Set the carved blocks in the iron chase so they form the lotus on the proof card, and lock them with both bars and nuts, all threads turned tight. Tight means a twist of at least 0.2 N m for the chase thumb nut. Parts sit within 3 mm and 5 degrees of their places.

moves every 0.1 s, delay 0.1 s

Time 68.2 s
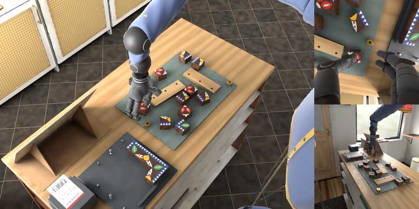C552 R488773462500600500449500414053t500462676i515537678m485537678e554643535

R503510514501498500500
R502510504
R500503501
R501500500
hold
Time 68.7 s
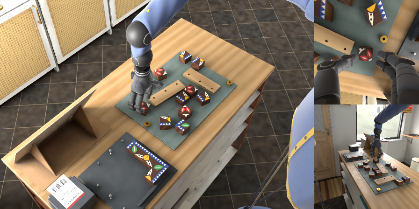C552 R489777470500600500452500412053t500462676i515537678m485537678e558645539

hold
hold
R499507500
R499515501
R500518501
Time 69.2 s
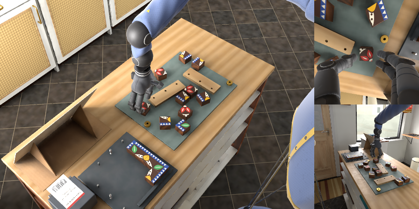C552 R489778471500600500452500412053t500462676i515537678m485537678e558645539

R500514499
R500507498
hold
hold
R501498499t500504500i500496500m500496500
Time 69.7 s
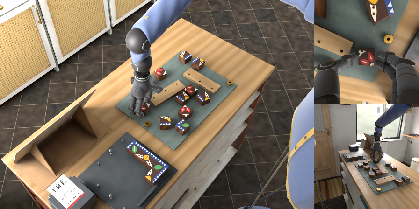C552 R489785471500600500452500412053t500462676i515537678m485537678e558650538

Rm500495500
Rt500505500i500495500
Rt500504500i500496500m500495500
Rt500501500i500500501m500499500
Rt500511497i500492498m500492498
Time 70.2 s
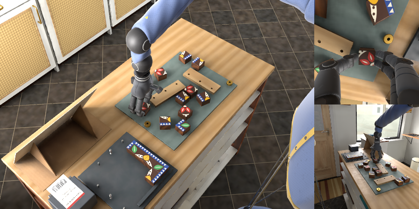C552 R489785471500600500452500412043t500467676i515533678m485532678e558650538

Rt500522492i500483495m500483495
Rt500527490i500479494m500479494
Rt500524491i500481494m500481494
Rt500523493i500481495m500480495
Rt500521493i500483495m500482495
hold
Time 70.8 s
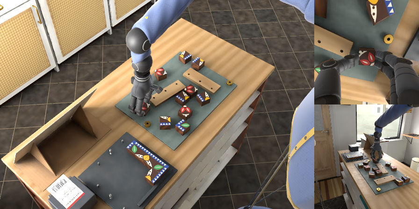C552 R489785471500600500452500412039t500470675i515531678m485531678e558650538

Rt500519494i500484496m500484496
R501497499t500518495i500486497m500485496
R501490499t500517495
R500480498m500486496
R500470498t500516495i500487496
R500465495t500515496i500488497m500487497e501480502
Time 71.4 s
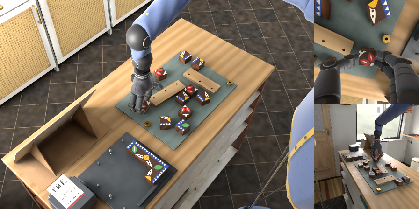C552 R489780471500600500452500412039t500469676i515531678m485531678e558648539

R500472485t500514496i500489497m500488497e494483496
R499483472500502499500
R499493458500503499500t500514496
R498498449500504500500i500490497
R499499444500504500500m500489497
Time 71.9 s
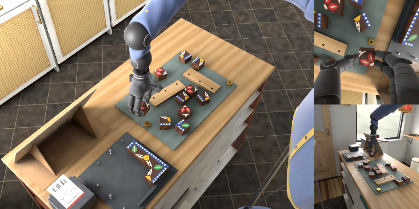C552 R488770458500600500449500414039t500469676i515531678m485531678e553642535

R499498442500504500500t500513496
R499498442500504500500
R499499441500504500500e467502464
R499499441500504500500t500514496i500489497m500488497e466497459
R498498441499504500500e466488457
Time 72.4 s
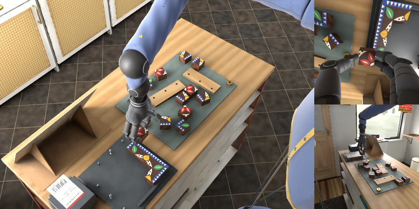C552 R487770427500600501442500418039t500469676i515531678m485531678e536645517

R497497442499504500500e469488456
R500500443500504500500e472501457
R500499451500503500500e479507464
R500501459499503500500e484510471
R499506474e489509481
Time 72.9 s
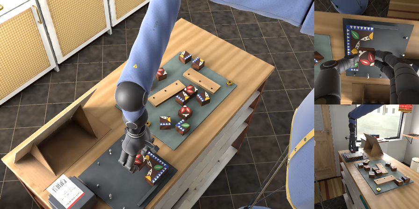C552 R486770398500600500437501423039t500469676i515531678m485531678e519643493

R500512486e494512488
R500508494
hold
R501498499
hold
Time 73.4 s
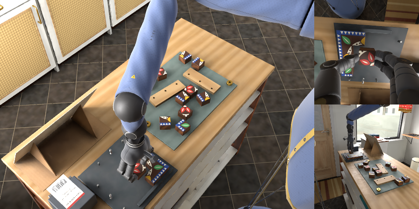C552 R486773393500600500436500423039t500469676i515531678m485531678e516646487

hold
hold
hold
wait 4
R500505498
R500512498
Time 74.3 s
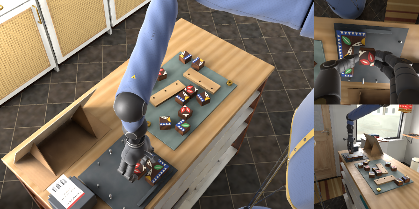C552 R486774393500600500436500423039t500469676i515531678m485531678e516646488

R500516498
R500516499
R500514499
R501511499
R501506499
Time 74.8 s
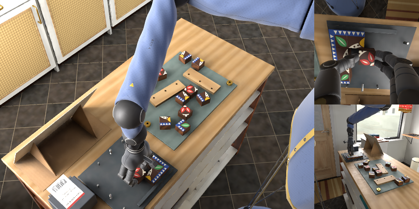C552 R486783393500600500436500423039t500469676i515531678m485531678e516652486

R501502499t500511497i500492498m500491498
Rt500504499i500497499m500497499
R500499498501500500500t500499500i500501500m500501500
R500497497506500496500t500498500i500502500m500502500e490493478
R499495496511500492500t500497500i500503500m500503500e481481456
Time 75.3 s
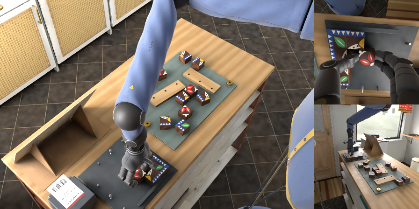C552 R486784393501600501436501423042t500467676i515532678m485532678e516654486

R498494496513500490500t500496500i500504500m500504500e477473443
R499495496513500489500i500503500e479473440
R501494499513500489500t500497500
R503494501513500490500i500501500e486478442
R508497505508501494500m500501500e492474460
